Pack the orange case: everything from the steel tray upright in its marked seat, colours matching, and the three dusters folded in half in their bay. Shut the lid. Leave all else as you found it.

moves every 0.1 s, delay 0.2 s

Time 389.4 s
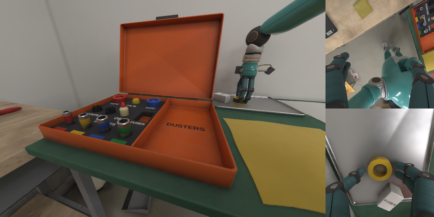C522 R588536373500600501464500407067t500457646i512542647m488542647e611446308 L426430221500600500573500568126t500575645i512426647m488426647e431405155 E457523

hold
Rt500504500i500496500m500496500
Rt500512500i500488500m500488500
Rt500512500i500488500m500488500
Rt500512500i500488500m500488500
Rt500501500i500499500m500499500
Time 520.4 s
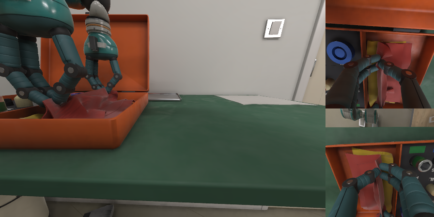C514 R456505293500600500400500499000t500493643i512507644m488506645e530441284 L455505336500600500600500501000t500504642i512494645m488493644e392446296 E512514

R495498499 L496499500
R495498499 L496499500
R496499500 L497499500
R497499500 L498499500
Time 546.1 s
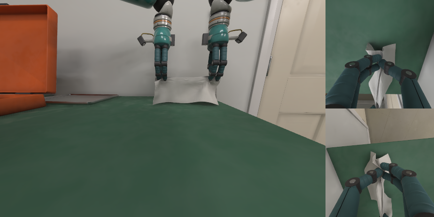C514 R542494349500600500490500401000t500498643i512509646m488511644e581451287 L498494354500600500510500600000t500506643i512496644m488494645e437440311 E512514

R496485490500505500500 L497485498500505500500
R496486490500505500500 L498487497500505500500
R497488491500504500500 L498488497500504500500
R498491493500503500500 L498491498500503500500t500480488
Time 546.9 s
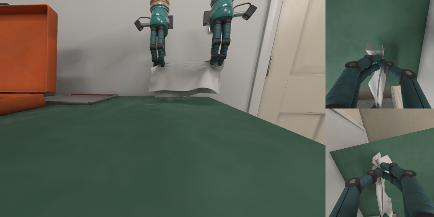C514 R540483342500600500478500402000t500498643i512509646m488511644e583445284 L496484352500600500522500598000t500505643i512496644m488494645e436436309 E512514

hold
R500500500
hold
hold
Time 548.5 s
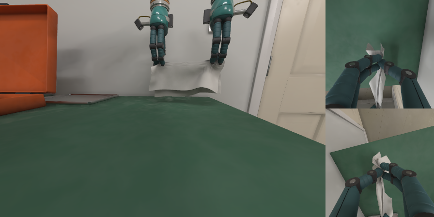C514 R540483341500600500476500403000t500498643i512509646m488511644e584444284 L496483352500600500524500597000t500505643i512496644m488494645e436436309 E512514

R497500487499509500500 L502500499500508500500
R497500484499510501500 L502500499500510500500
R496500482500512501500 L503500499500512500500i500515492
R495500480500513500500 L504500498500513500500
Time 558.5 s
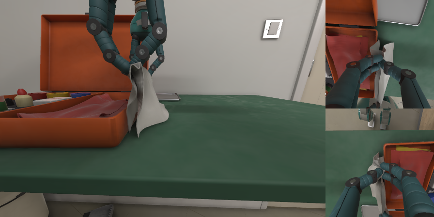C514 R488493292500600500400500498000t500499643i512509646m488511644e562435286 L487493337500600500600500502000t500505643i512498644m488494645e419442308 E512514

R482506500 L481506500
R482505500 L481505501
R482505500 L482505500e483499492
R482505500 L482505500
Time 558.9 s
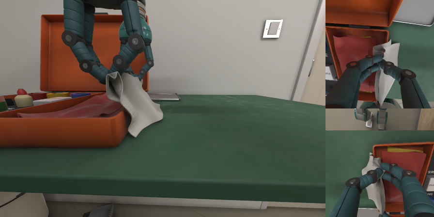C514 R480496292500600500400500498000t500499643i512509646m488511644e554437287 L479496337500600500600500502000t500505643i512498644m488494645e411444306 E512514

R482505501 L481504500
R482505501 L481504501
R481505500e482500497 L482504501
R481504500 L482504500
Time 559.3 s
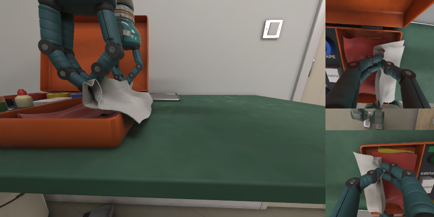C514 R472499293500600500400500498000t500499643i512509646m488511644e546439287 L471499337500600500600500502000t500505643i512498644m488494645e405444303 E512514

R482504500 L481504500
R484503501 L483502501
R485504501 L484504501500499500500
R486503501 L486504500
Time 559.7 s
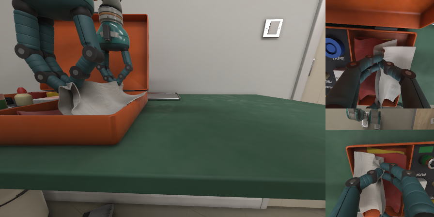C514 R464500293500600500400500498000t500499643i512509646m488511644e538439286 L463499337500600500600500502000t500505643i512498644m488494645e398445300 E512514

R488503500 L488503500e491498493
R490503500 L489502500
R491502500500499501500 L491502501
R493503500 L493503501
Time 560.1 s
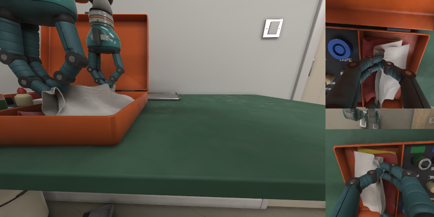C514 R458502293500600500400500498000t500499643i512509646m488511644e532440285 L457501337500600500600500503000t500505643i512498644m488494645e394446297 E512514

R494501501500500500500 L494501501
R496501500 L496500500
R497500499 L498500500
L499500500
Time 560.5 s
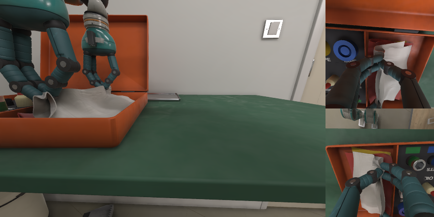C514 R454503293500600500400500497000t500499643i512509646m488511644e529442284 L453502337500600500600500503000t500505643i512498644m488494645e392446295 E512514

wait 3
Ri500479490 Lm500517492
Rt500510494i500486494m500494498 Lt500489493i500506496m500510495
Rt500494500i500500498m500502501 Lt500504499i500493500m500497499
Rt500482503i500510500m500508503 Lt500515502i500483502m500488501
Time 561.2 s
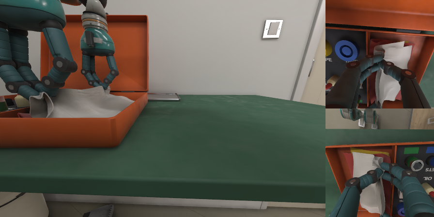C514 R454503293500600500400500497000t500498643i512509646m488511644e528442284 L452502337500600500600500503000t500505643i512498644m488494645e391446295 E512514

Rt500480503i500512501m500509503 Lt500517503i500482503m500486502
Li500487502
Rt500494501 Lt500505501i500495501m500495501
Rt500499500i500501500
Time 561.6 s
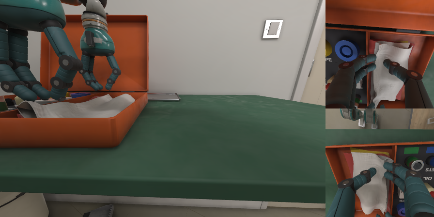C514 R454503293500600500400500497020t500481645i512518646m488518646e528442284 L452502337500600500600500503019t500519645i512483646m488483646e391446295 E512514

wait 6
R499499500 L499499500
R498497501 L499497500
R498494500 L499493500
R497491500 L498491499
R498487500 L499488498
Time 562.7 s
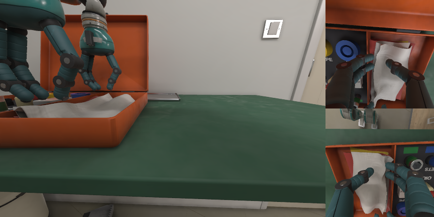C514 R453502293500600500400500498025t500479645i512520647m488520647e528442283 L452502337500600500600500503025t500522645i512480647m488480647e391446295 E512514

R500485501 L500486497
R504484501 L503484496
R507484501 L506484495
R511485501 L510487495
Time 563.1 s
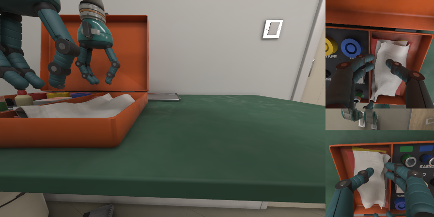C514 R453497293500600500400500497025t500479645i512520647m488520647e527440282 L452497336500600500600500503025t500522645i512480647m488480647e391445294 E512514

R513488501 L513490494
R515491501e513490501 L514491494
R516494501e515493502 L514493494
R514495501e513495502 L512495495
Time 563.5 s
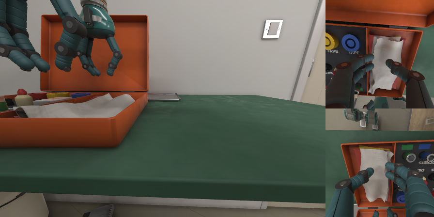C514 R456491294500600500400500497025t500479645i512520647m488520647e531437283 L455492335500600500600500503025t500522645i512480647m488480647e393443295 E512514

R510496500e509498502 L510496496
R507497500 L506496498
R505498501 L504498498
L502500499
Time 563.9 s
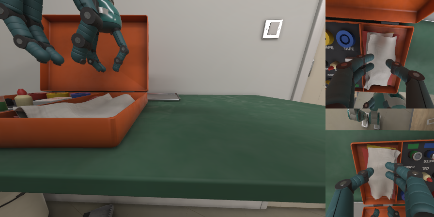C514 R463489294500600500400500497025t500479645i512520647m488520647e537434283 L461489332500600500600500503025t500522645i512480647m488480647e396441297 E512514

hold
hold
R501499500499501500500t500492500i500508500m500509500 L498500500
R503499502499502501500t500487500i500513500m500513500 L496499500
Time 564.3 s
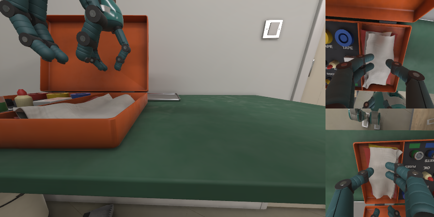C514 R464488294500600500400500497025t500479645i512520647m488520647e538434284 L462488332500600500600500503025t500522645i512480647m488480647e397441297 E512514

R506498504498503503500t500489500 L494499500
R509496506496505504500 L492498500500499500500
R511494508495507505500 L489497499
R513494510494508506500 L486497499500499500500
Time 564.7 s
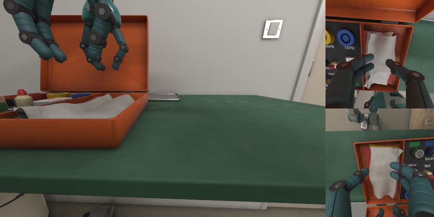C514 R466487295497600498400497501047t500467645i512531647m488531647e540435284 L460488332500600500600500503025t500522645i512480647m488480647e396441296 E512514

R516493511493509507500 L484497499500499500500
R518492513492511508500 L482496500500498500500
R519492513492512509500 L482495500
R519492513492512509500 L481495499500499500500
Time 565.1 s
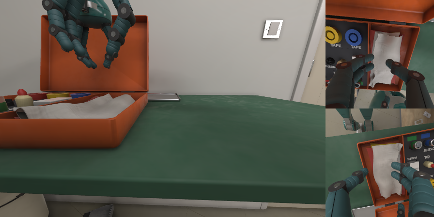C514 R472484299487598489402488515050t500466645i512533647m488533647e549437287 L454486331500600500600500505025t500522645i512480647m488480647e392441293 E512514

R519492513492511509500 L480496499500498500500
R518492513492511508500e527506500 L481496499
R519492513492511508500 L481496499500499500500e490497488
R519492514492512509500 L481495499500499500500
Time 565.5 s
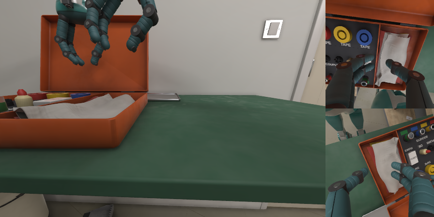C514 R479481305471594481408478533050t500466645i512533647m488533647e562441288 L445484331500600500600500507025t500522645i512480647m488480647e387441289 E512514

R518491514492512509500 L482495499500498500500
R517493514492511508500 L482497499
R515492515492511508500 L482497499500498500500
R513492516492512509500 L483497499
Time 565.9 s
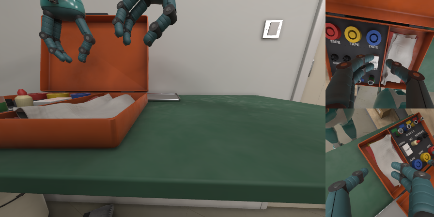C514 R487477311456586476419473552050t500466645i512533647m488533647e573445287 L437482330500600500600500509025t500522645i512480647m488480647e383441284 E512514

R513492517492512509500 L484497498500499500500
R512492517491511509500 L486497498500499500500
R510491518492511509500 L487497499499498500500
R508493519492512509500 L488498499
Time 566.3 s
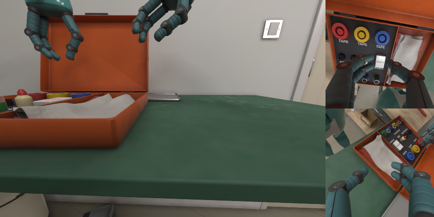C514 R492473318441577475433470568050t500466645i512533647m488533647e581449286 L430481330501600500599499511025t500522645i512480647m488480647e379441279 E512514

R507492520492512509500e507505499 L489499499500499501500
R506492521492511508500 L490499499
R505491522492511508500 L490498499500499500500
R504492522492512509500 L489498499
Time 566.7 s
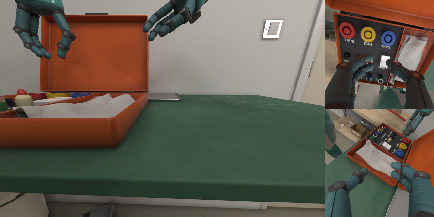C514 R496469327427565478450472582050t500466645i512533647m488533647e585453286 L425480329500600500599500513025t500522645i512480647m488480647e377441276 E512514

R504493522492512509500 L490498498500499500500
R504492522492512509500 L490498498
R503491521492511509500 L490499499500498500500
R503492522492512509500 L490499499
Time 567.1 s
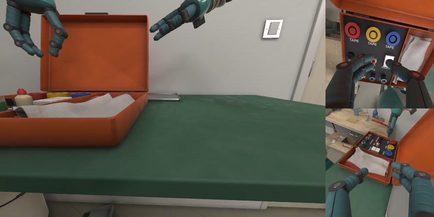C514 R497465336416552484469478592050t500466645i512533647m488533647e586456286 L421479328500600500599500514025t500522645i512480647m488480647e375442274 E512514

R503492522492512509500 L490499499500499500500
R503492522492512508500 L490499498500499500500
R503492522492511508500 L491499498
R503491522492512509500 L491499499500499500500
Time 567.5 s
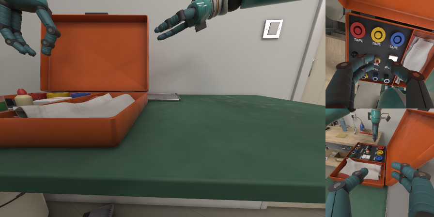C514 R498461346408539494488487598050t500466645i512533647m488533647e586459286 L416479328500600500599500516025t500522645i512480647m488480647e374442271 E512514

R503492522492512509500e499513501 L491499499
R503492521493512509500e498516502 L491499499500499500500
R502492521493511509500e498511500 L492499499500498500500
R501492520493511508500 L493499499
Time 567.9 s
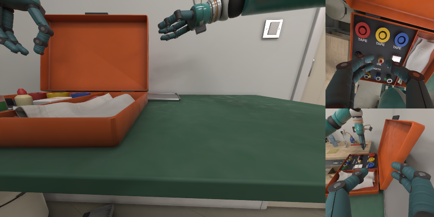C514 R500457356404527506506499600050t500466645i512533647m488533647e585462287 L412478327500600500598500518025t500522645i512480647m488480647e372442269 E512514

R500494518493510507500 L493500498
R498495516494509507500 L493499498500499500500
R496495515494509507500 L492499499
R494497514495508506500 L492499499500499501500
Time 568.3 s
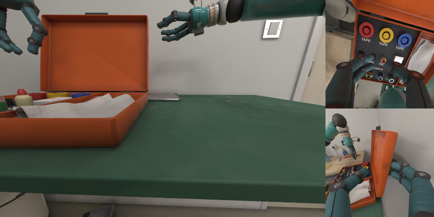C514 R500454365403517518520511597050t500466645i512533647m488533647e584466288 L409478327500600500598500520025t500522645i512480647m488480647e371443267 E512514

R493498512496506504500 L494499499
R493499510497505504500 L496500500500499500500
R494498508497504503500 L497500500
R495499506498504502500
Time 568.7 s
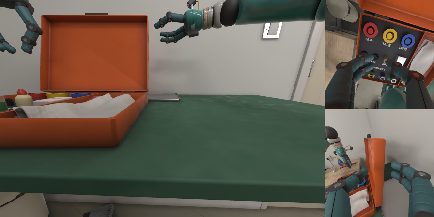C514 R497452370404511527529520594050t500466645i512533647m488533647e582467288 L406478326500600500598500521025t500522645i512480647m488480647e371443265 E512514

R497499504499503502500
R498500502 L499500500
R499500501
R500500501499500500500
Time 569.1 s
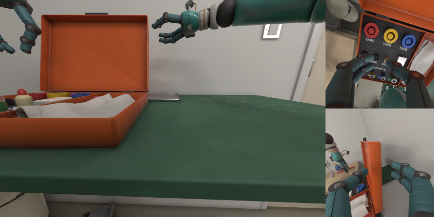C514 R496452373406509532533524591050t500466645i512533647m488533647e580467289 L406478326500600500598500521025t500522645i512480647m488480647e370443265 E512514

R500500500
hold
R500500500
R499500500 L497500499500499500500
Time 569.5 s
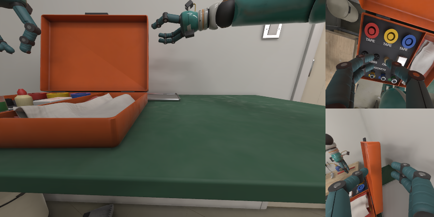C514 R495452373406509531533525591050t500466645i512533647m488533647e580467289 L405478326500600500598500521025t500522645i512480647m488480647e370443265 E512514

R498500500 L493500499500498500500
R496500500 L488500499500496500500
R494500500 L483500499500495500500
R491500500 L476500499500493500500
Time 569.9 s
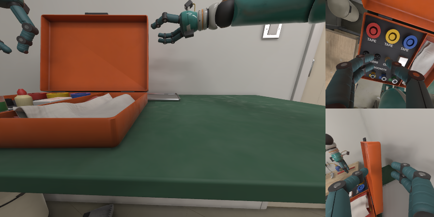C514 R495452373406509532533525591050t500466645i512533647m488533647e579467289 L403478326500600500597500524025t500522645i512480647m488480647e370443264 E512514

R490500500 L471499498500491500500
R488500500 L468499498500490500500
R488500499 L466500498500490500500
R488500500 L466500498500490500500
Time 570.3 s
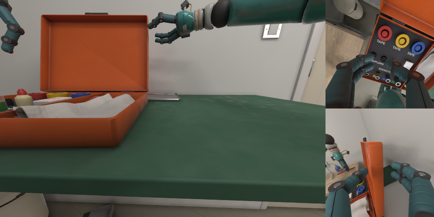C514 R492452373406509532533525591050t500466645i512533647m488533647e577467290 L394478325500600500594500533025t500522645i512480647m488480647e368443260 E512514

R489500500 L467500497500491501500
R490500500 L470500498500491501500
R491500500 L472500498500491500500
R491500500 L476499498500493500500
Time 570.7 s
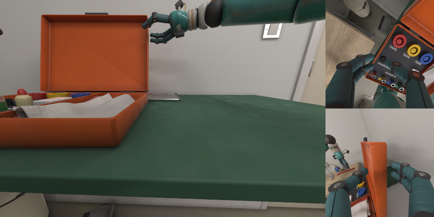C514 R486452373406509532533525591050t500466645i512533647m488533647e574467290 L378477324500600500588500548025t500522645i512480647m488480647e367444255 E512514

R492500500 L478499498500494501500
R493500500 L481500499500494501500
R495500500 L484500499500495500500
R496500500 L487500500500496500500e499504500
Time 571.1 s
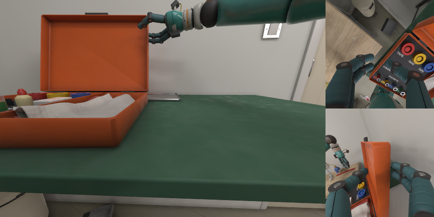C514 R482452373406509531533525591050t500466645i512533647m488533647e572467291 L368477323500600500582500557025t500522645i512480647m488480647e366444253 E512514

R497500500 L490500500500497500500
R497500500 L494500500500498500500
L495500499
hold
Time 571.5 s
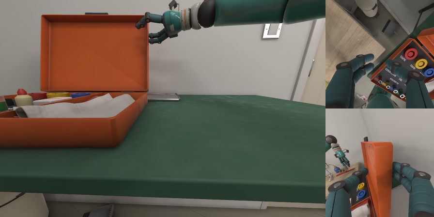C514 R481452373406509532533525591050t500466645i512533647m488533647e570466291 L363477323501600500579500562025t500522645i512480647m488480647e366445253 E512514

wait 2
R500499499501500500500
R500499496502499501500
R500499495503498501500e505500499
R500499495503498500500e504500499
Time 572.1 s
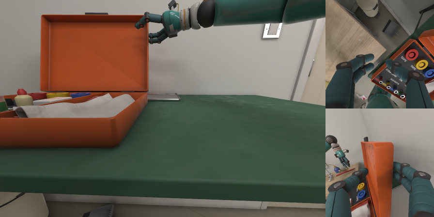C514 R480452373406509532533524591050t500466645i512533647m488533647e570466291 L362477323500600500578500562025t500522645i512480647m488480647e366445253 E512514

R500498494503499500500e504503500
R500498494503498501500e504503499
R501498494503498501500e504502499
R500498494502498500500e503503499
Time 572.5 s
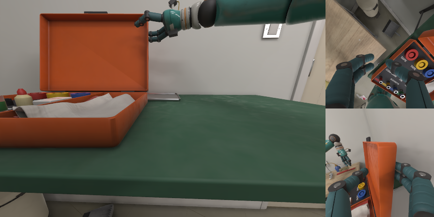C514 R480451371405507530531520593051t500466645i512534647m488534647e572467291 L362477323500600500578500562025t500522645i512480647m488480647e366445253 E512514

R500499494502498500500i500498499e503503499
R500500494503498500500
R500498494503498500500m500499499
R501499495503498501500i500498500
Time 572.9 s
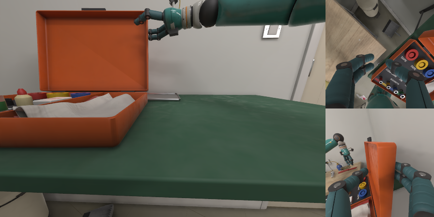C514 R480450368404505527528517594051t500466645i512534647m488534647e574468291 L362477323500600500578500562025t500522645i512480647m488480647e366445253 E512514

R501499495503498501500
R500499494503498500500
R500499494m500500501
R500499494502499500500i500498500
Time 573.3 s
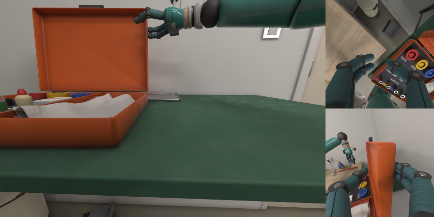C514 R481450366403503525525513596050t500466645i512533646m488533646e575470290 L362477323500600500578500562025t500522645i512480647m488480647e366445253 E512514

R500499494503498500500
R500499496
hold
hold
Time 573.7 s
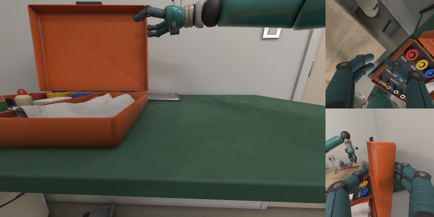C514 R481449363403503523523509597050t500466645i512533647m488533647e576471290 L362477323500600500578500562025t500522645i512480647m488480647e366445253 E512514

R500500499501499501500
R500500497502499501500
R500500495503499500500
R501499492504498500500
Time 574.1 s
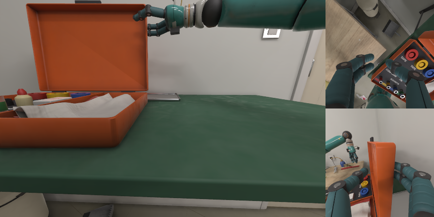C514 R481449363402502522522508597050t500466645i512533647m488533647e576471290 L362477323500600500578500562025t500522645i512480647m488480647e366445253 E512514

R501499490505496500500
R500499488506496500500
R500499486506496500500
R501500486507495500500
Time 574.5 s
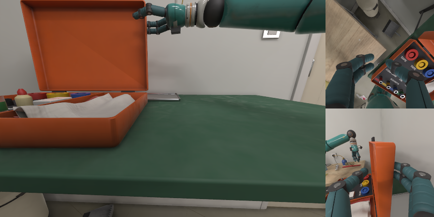C514 R481449359402500518518502598050t500466645i512533647m488533647e577473289 L362477323500600500578500562025t500522645i512480647m488480647e366445253 E512514

R501500486507495500500
R500500486507495500500
R501501486507495499500
R501501486507496499500
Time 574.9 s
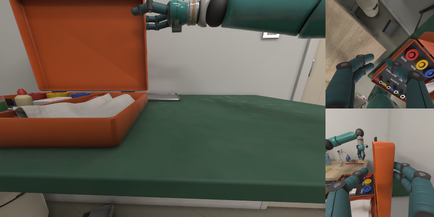C514 R481449353401499512512492599050t500466645i512533647m488533647e579476289 L362477323500600500578500562025t500522645i512480647m488480647e366445253 E512514

R500501486507496499500
R500502487507496499500i500499500
R500502487507496500500i500500501e505502498
R500502486507496500500i500501500e505502498
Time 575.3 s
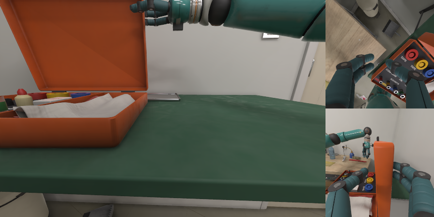C514 R482449347400499506506482598050t500466645i512532647m488533647e581478288 L362477323500600500578500562025t500522645i512480647m488480647e366445253 E512514

R500502486507496499500
R500503486507496498500
R500504487507496499500
R500504487507496499500
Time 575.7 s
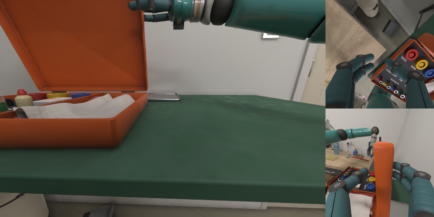C514 R482450340400500500500470596050t500466645i512533647m488533647e583480287 L362477323500600500578500562025t500522645i512480647m488480647e366445253 E512514

R500504487507496498500
R500504486507496498500
R500505487506496499500
R500505487507496499500
